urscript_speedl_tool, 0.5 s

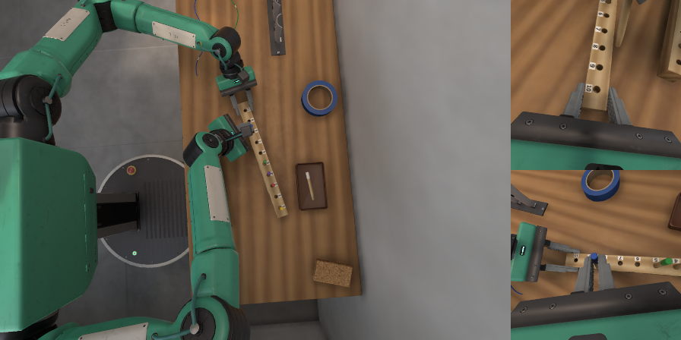R -23 852 191, 48 77 43, 54 13 -83, 9. L -36 949 276, 23 72 -65, -94 0 -33, 34. Camera 977, 0 100 8, 100 0 0

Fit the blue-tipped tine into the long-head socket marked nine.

speedl(in_tool([0.007, -0.059, 0.039, 0.03, 0.29, -0.38]), a=5) # right
rq_move(255) # right
speedl(in_tool([0.000, 0.000, 0.000, 0.00, 0.00, 0.00]), a=5) # left
rq_move(255) # left
